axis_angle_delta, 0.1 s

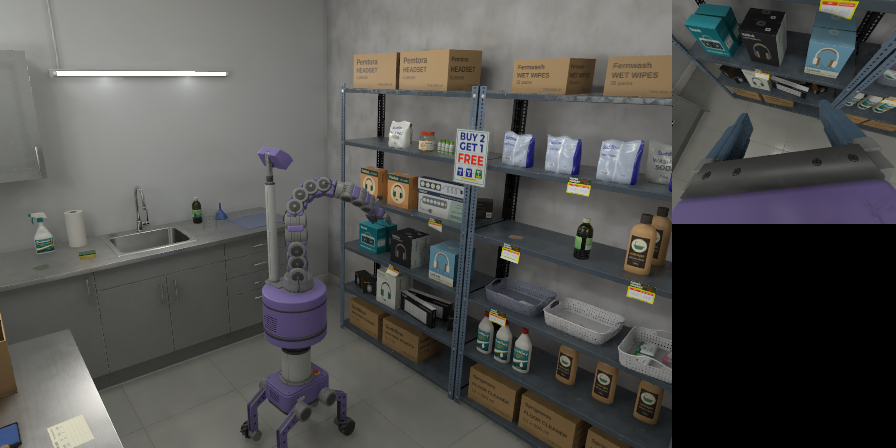R 551 -109 1211, 72 17 -68, 30 -95 8, 94. Base. Camera -1410 -1848 2003, 65 70 -30, 73 -68 0

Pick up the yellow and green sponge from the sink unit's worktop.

position: 0.0 0.0 0.0
base: -2.9 1.0 2.1
